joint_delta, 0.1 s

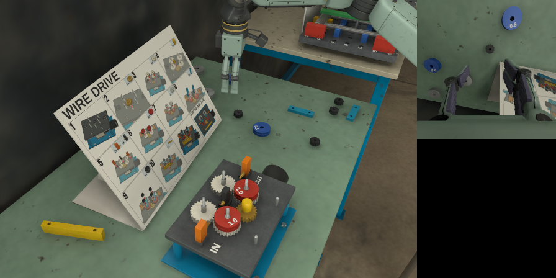R joints 39 106 -85 85 -74 96 -148, 781 56 935, 0 1 -100, -28 96 1, 69. Torso joints 614. Base. Camera 402 854 1467, 38 -66 -65, -87 -49 0

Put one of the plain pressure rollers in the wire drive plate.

R477488471396477499493500
